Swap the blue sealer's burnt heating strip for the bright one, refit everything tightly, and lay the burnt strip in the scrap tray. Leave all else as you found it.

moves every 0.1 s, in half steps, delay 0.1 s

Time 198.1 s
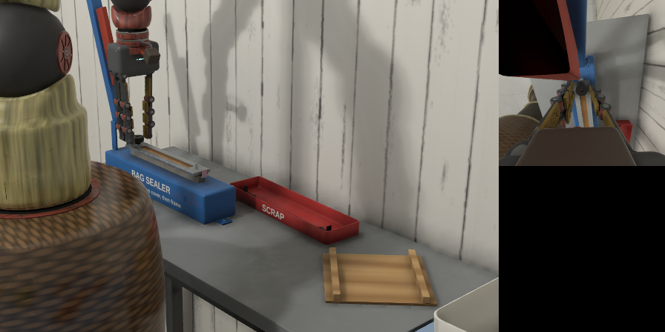C519 R444615639500600500568500574034e435470566

R500496496500388500500
R498496496500388500500
R498496496500388500487
R500498498500388500500
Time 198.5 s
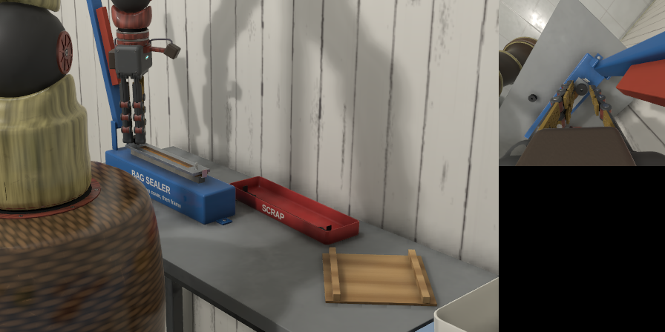C519 R444615639500600500506500600034e435470566

R500498498500396500500
R500496498500432500500
R498496498500472500500
hold
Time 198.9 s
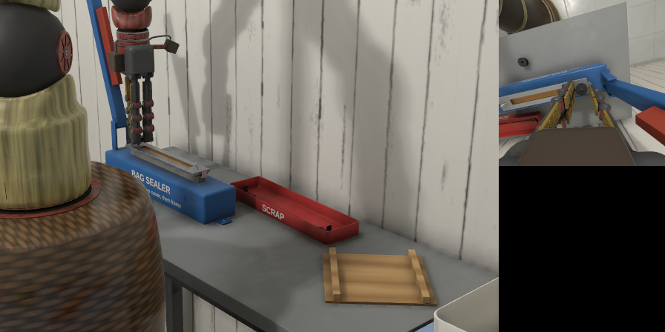C519 R444615639500600500449500586026e435470566

hold
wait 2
R500496498500500500496
hold
hold
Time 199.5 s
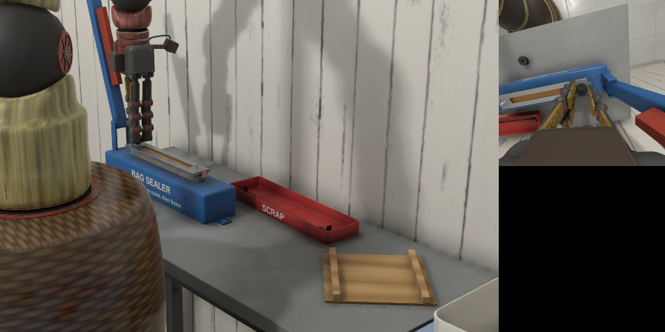C519 R444616639500600500449500586024e435470566

R500496498500544500500
R500496498502588500500
R500496498502610500500
R498496498500610500500
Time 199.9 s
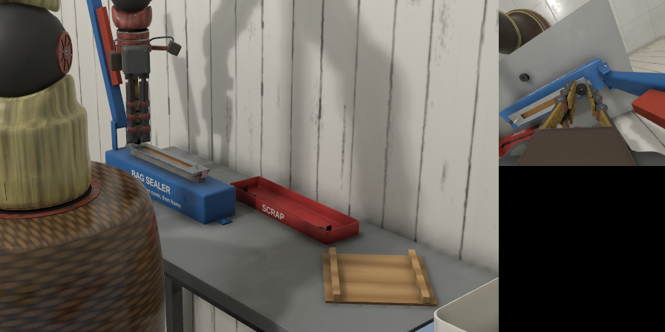C519 R444616639500600500494500600024e435470566

R498496498500612500500
R498496498500612500500
R498496498500612500500
R498496498502612498500
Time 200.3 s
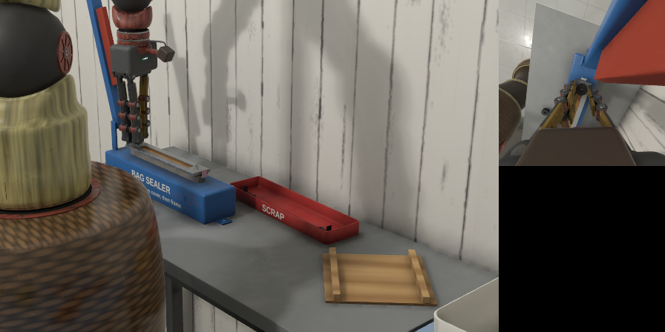C519 R444616638500600500566500575024e435470566

R498496498502612498500
R498496500502612500500
R500496500502612500500
R500496500502612500500
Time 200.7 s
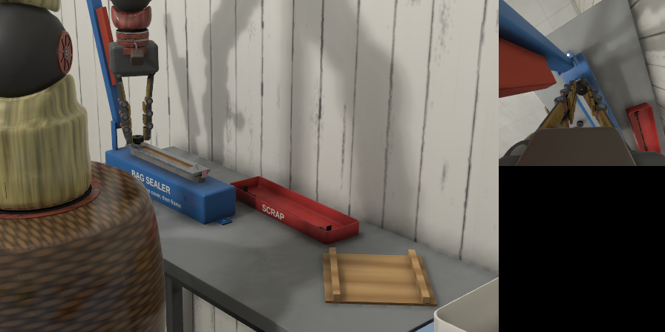C519 R444616638500600500599500516024e435470566

R500496500502612500500
R500496500502612500500
R500496500502612500500
R500496500502612498500
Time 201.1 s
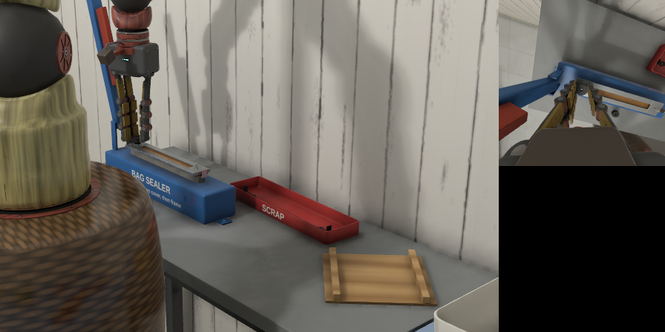C519 R444616638500600500575500434024e435470566

R500496500502612498500
R500496500502612498510
R500496500500612500500
R502496500500598500500
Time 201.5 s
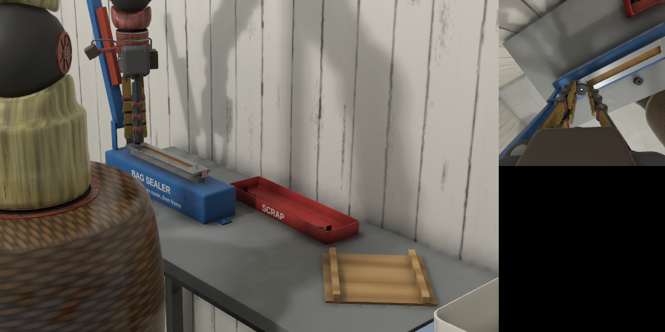C519 R444616638500600500517500401024e435470566

R502496500502526500500
R498498496502444498500
R498496494500398500500
R498496496500388500500
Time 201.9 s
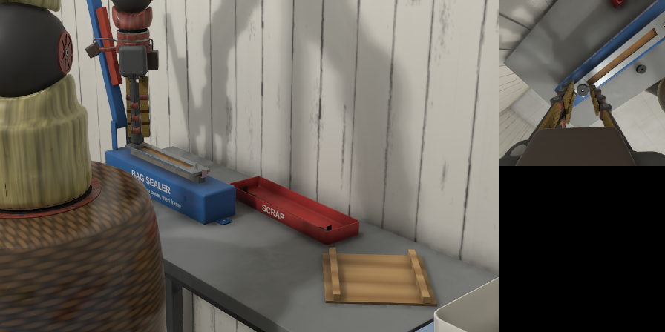C519 R444616639500600500514500401034e435470566

R500496498500388500500
R500498496500388500500
R500496496500388500500
R500496496500388500500
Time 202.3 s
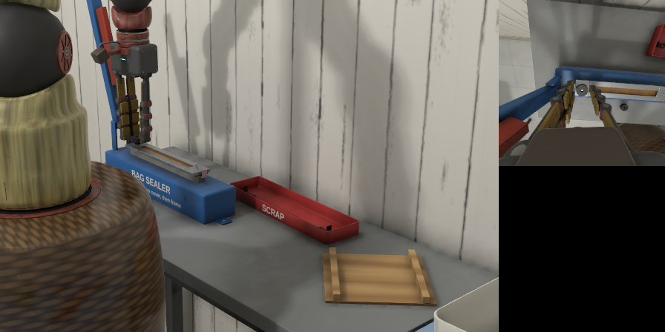C519 R444616639500600500585500448034e435470566

R498496498500388500500
R498496498500388500500
R500496498500388500500
R500496498500388500500
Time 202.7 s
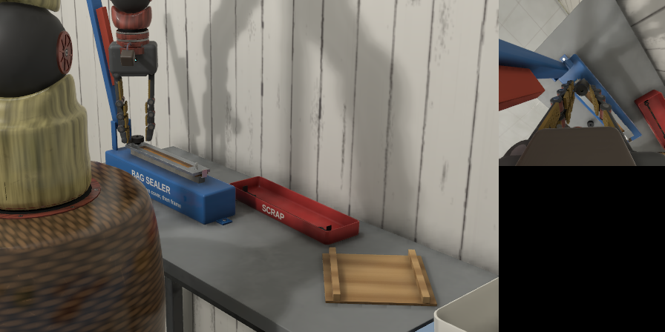C519 R444616639500600500599500514034e435470566

R500496498500388500500
R498496498500388500500
R498498496500388500500
R500498496500388500500
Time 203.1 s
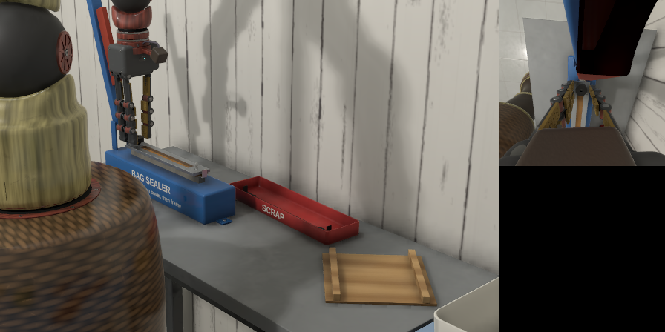C519 R444616639500600500560500580034e435470566

R500496496500388500500
R500496498500388500487
R498496498500388500500
R500496498500396500500
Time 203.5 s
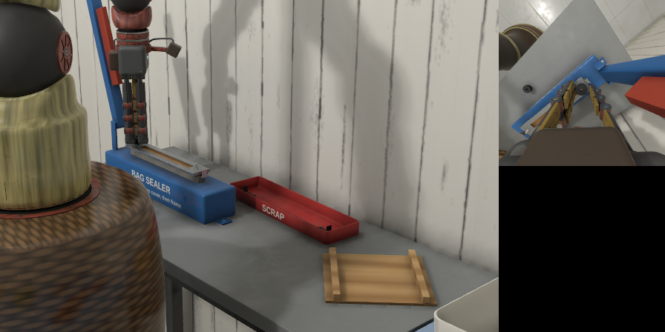C519 R444616639500600500476500597034e435470566

R500496498500432500500
hold
hold
R498496498502500500500
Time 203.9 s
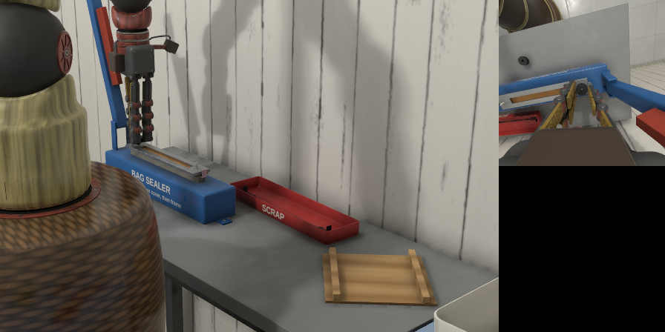C519 R444616639500600500449500586025e435470566

hold
R498496498500500500495
hold
hold
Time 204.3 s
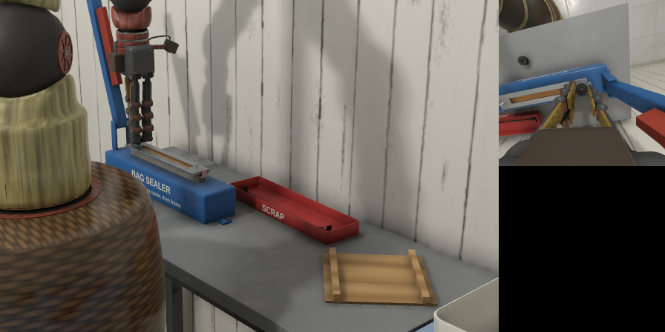C519 R444616639500600500449500586024e435470566

R500496498500544500500
R500496498502586500500
R500496498502610500500
R500496498502612500500
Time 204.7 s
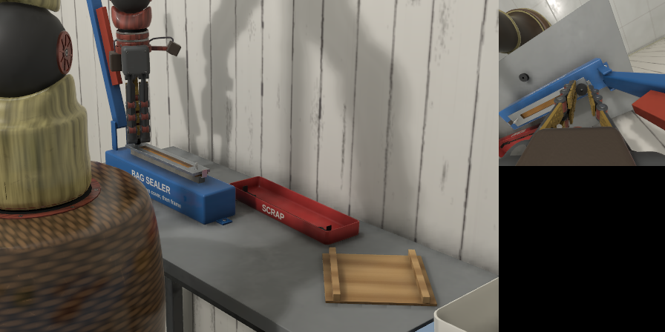C519 R444616639500600500484500599024e435470566

R500496498500612500500
R498496498500612500500
R498496498500612500500
R498496498502612500500
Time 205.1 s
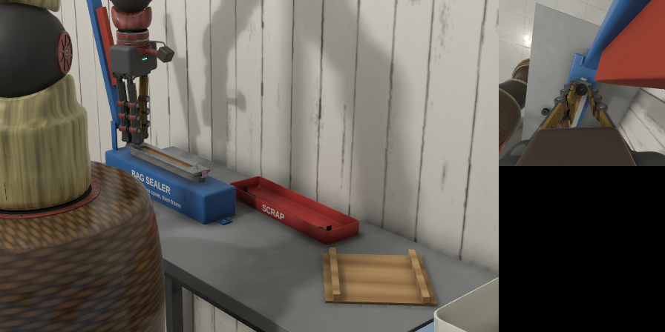C519 R444616639500600500558500581024e435470566

R498496498502612500500
R498496498502612500500
R500496498500612500500
R500496500500612500500
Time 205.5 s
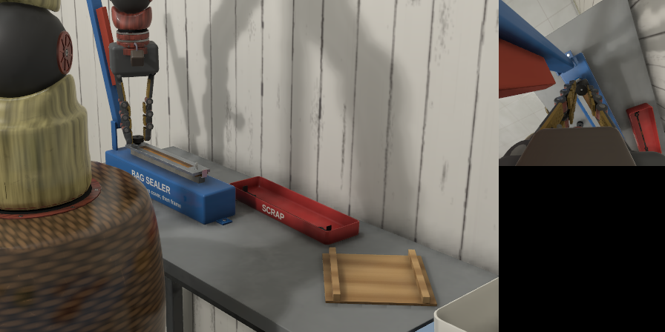C519 R444616638500600500599500516024e435470566

R500496500500612500500
R498496500502612498500
R498496500502612498500
R500496500502612498500
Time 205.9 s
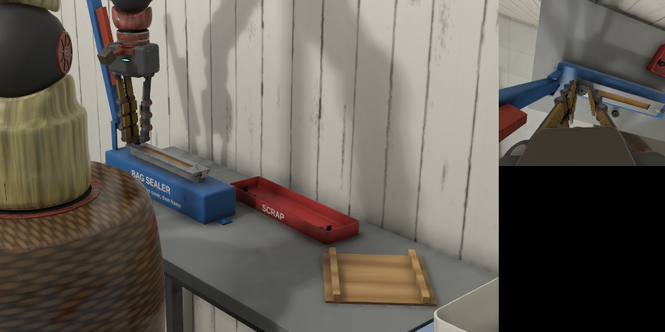C519 R444616638500600500581500442024e435470566

R500496500502612500500
R500496500502612500510
R500496500502612500500
R500496500502598498500
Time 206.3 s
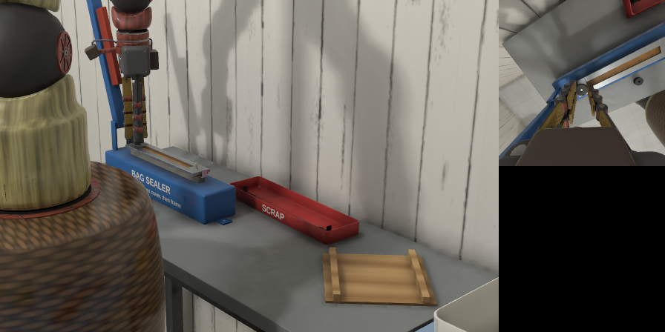C519 R444616638500600500507500400024e435470566

R500496500502526498500
R498496496500444500500
R498496494500398500500
R500496496500388500500
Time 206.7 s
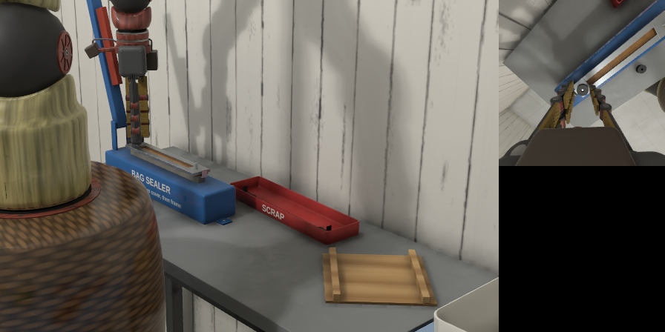C519 R444616639500600500514500401034e435470566

R500496496500388500500
R500496498500388500500
R500496498500388500500
R500496498500388500500
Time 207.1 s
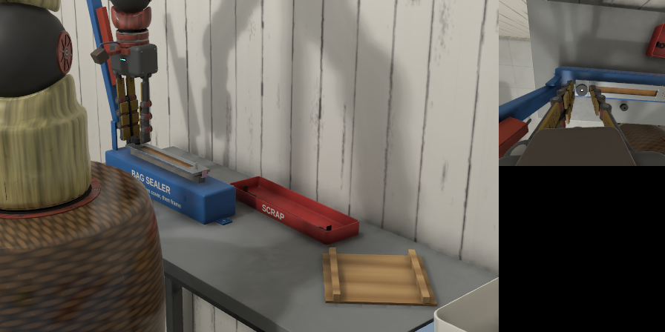C519 R444616639500600500580500440034e435470566

R500496496500388500500
R498496496500388500500
R498496498500388500500
R498496498500388500500
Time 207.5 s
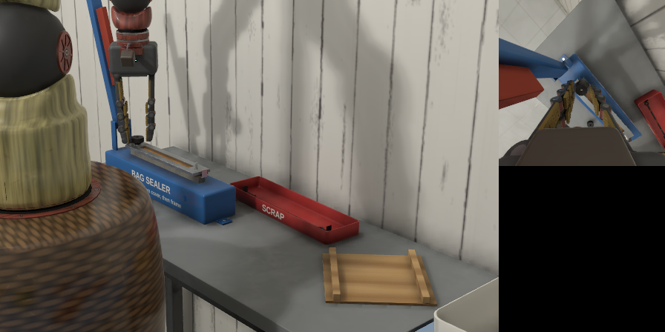C519 R444616639500600500599500514034e435470566

R500498498500388500500
R500498498500388500500
R500496498500388500500
R500496498500388500500
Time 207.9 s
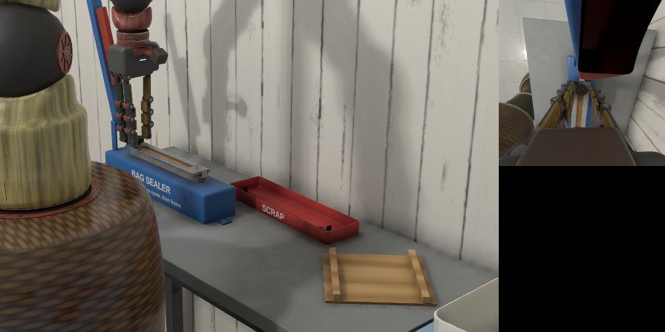C519 R444616639500600500560500580034e435470566

R500496496500388500500
R498496496500388500487
R498496496500388500500
R498496498500396500500
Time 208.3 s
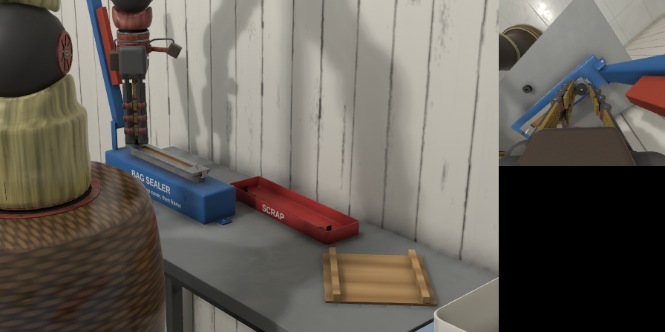C519 R444616639500600500486500599034e435470566

R500496498500432500500
R500496498500472500500
hold
hold
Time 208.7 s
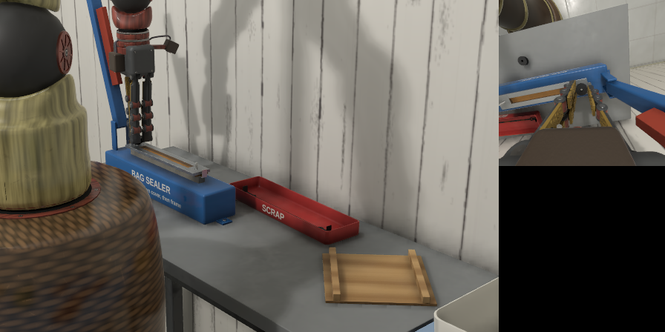C519 R444616639500600500448500586024e435470566

R500498496500500500496
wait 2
R500498496500544500500
R500498496500588500500
R500498496500610498500
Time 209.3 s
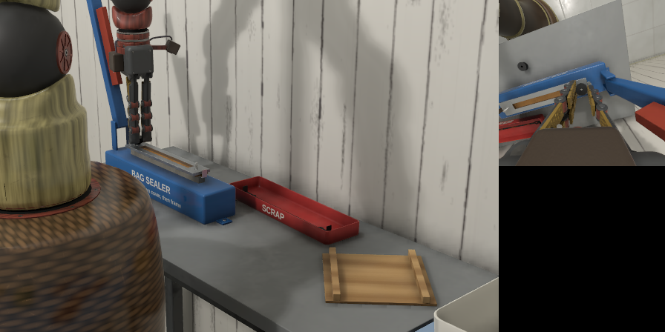C519 R444616639500600500465500594024e435470566

R498498498500612498500
R498498498500612500500
R498498498502612500500
R498498498502612500500
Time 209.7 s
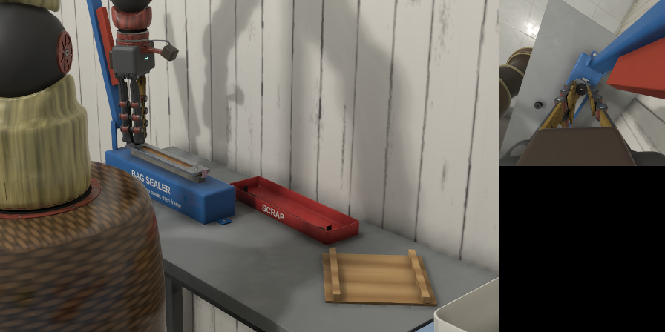C519 R444616639500600500541500591024e435470566

R498498498500612500500
R498498498500612500500
R498498498502612500500
R498498500502612500500
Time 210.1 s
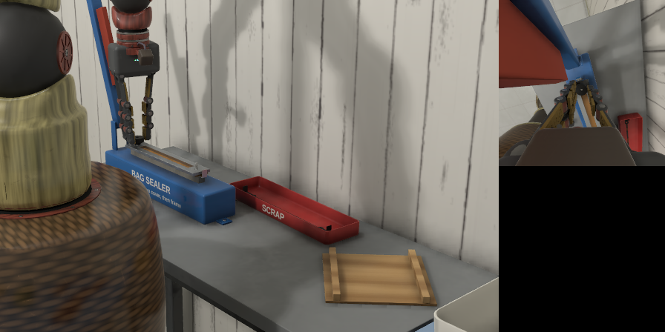C519 R444616638500600500597500526024e435470566

R498498500502612500500
R498498500500612500500
R498498500500612500500
R500498500502612500500
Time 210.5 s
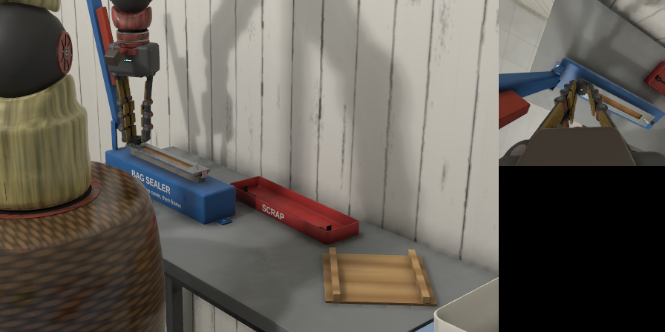C519 R444616638500600499591500459024e435470566

R500498500502612498500
R500498500502612498500
R500498500502612500510
R500498500502612500500
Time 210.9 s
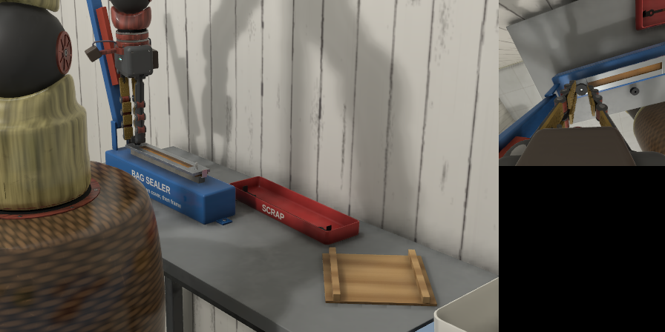C519 R444616638500600500526500404024e435470566

R500498500502598500500
R500498500502526500500
R502496500500444500500
R500496500500398500500
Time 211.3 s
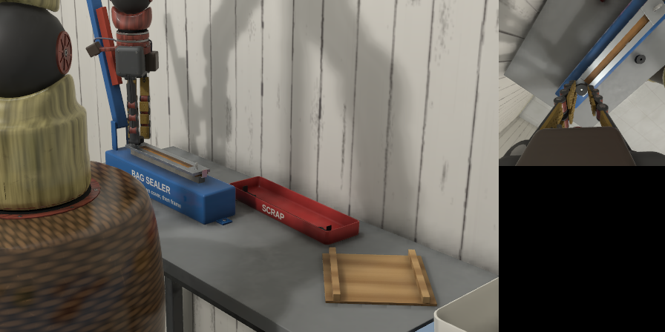C519 R444616639500600500505500400031e435471567

R500496498502388500500
R498496496502388500500
R500496496500388500500
R500494498500388500500
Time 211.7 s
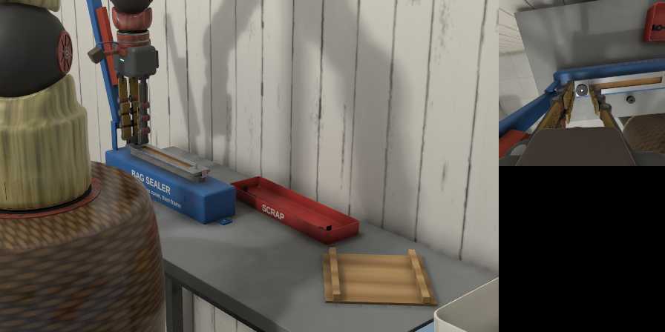C519 R444616639500600500574500432034e435470566

R500496498500388500500
R498496498500388500500
R498498496500388500500
R500496498500388500500
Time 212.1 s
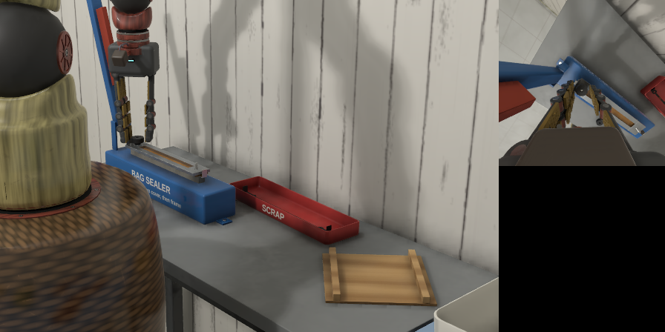C519 R444616639500600500600500504034e435470566

R500496496500388500500
R500496498500388500500
R498498496500388500500
R498496498500388500500
